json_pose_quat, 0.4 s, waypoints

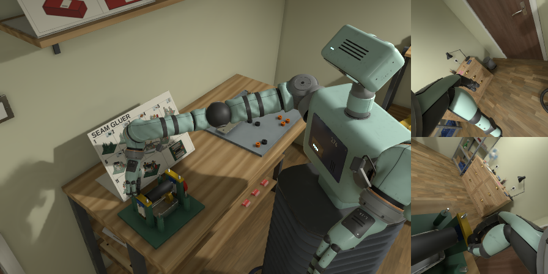R 661 -159 158, 0 1 -100, 44 90 1, 21, tips 13 22 105, 20 55 105, 5 55 105. L 318 393 475, 0 0 -100, -94 -34 0, 81, tips 13 10 103, 18 -89 104, 3 -90 105. Base. Camera 608 659 992, -18 -77 -61, -97 23 0
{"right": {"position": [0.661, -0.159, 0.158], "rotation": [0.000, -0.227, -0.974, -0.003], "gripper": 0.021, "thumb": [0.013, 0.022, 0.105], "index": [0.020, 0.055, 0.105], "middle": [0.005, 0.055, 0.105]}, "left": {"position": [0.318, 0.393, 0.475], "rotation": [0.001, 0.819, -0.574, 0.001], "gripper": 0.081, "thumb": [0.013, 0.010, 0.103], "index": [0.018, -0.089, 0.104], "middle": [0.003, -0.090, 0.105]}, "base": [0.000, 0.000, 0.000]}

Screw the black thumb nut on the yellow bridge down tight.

{"right": {"position": [0.660, -0.160, 0.158], "rotation": [0.002, -0.477, -0.879, 0.001], "gripper": 0.003, "thumb": [0.016, 0.045, 0.096], "index": [0.019, 0.044, 0.102], "middle": [0.005, 0.046, 0.101]}, "left": {"position": [0.318, 0.391, 0.476], "rotation": [0.000, 0.819, -0.574, 0.001]}, "base": [0.000, 0.000, 0.001]}
